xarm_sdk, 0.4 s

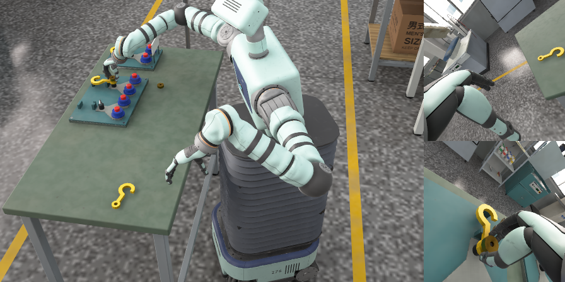R 573 -445 864, 0 1 -100, 67 -74 -1, 28, tips 12 19 104, 17 60 105, 3 59 105. L 392 427 1088, 0 0 -100, -100 0 0, 81, tips 13 10 103, 18 -89 104, 3 -89 105. Base. Camera 507 1342 2022, -15 -73 -66, -98 22 -2
right.set_servo_cartesian([572.8, -445.3, 864.2, -179.7, -0.1, 42.2])
right.set_gripper_position(298)
right.move_thumb(11.6, 18.8, 104.4)
right.move_index(17.3, 60.3, 105.3)
right.move_middle(2.8, 59.0, 105.0)
left.set_servo_cartesian([392.0, 427.1, 1087.9, 179.9, 0.0, -90.1])
left.set_gripper_position(850)
left.move_thumb(12.7, 10.3, 103.3)
left.move_index(17.8, -89.0, 104.3)
left.move_middle(3.5, -89.5, 105.3)
base.move(0.0, 0.0, 0.0)

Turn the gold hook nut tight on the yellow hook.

right.set_servo_cartesian([571.9, -445.3, 864.8, -179.8, -0.4, 93.4])
right.set_gripper_position(339)
right.move_thumb(12.6, 16.3, 104.4)
right.move_index(17.6, 61.8, 105.2)
right.move_middle(2.9, 60.5, 105.4)
left.set_servo_cartesian([391.8, 426.9, 1088.1, 179.9, 0.0, -90.1])
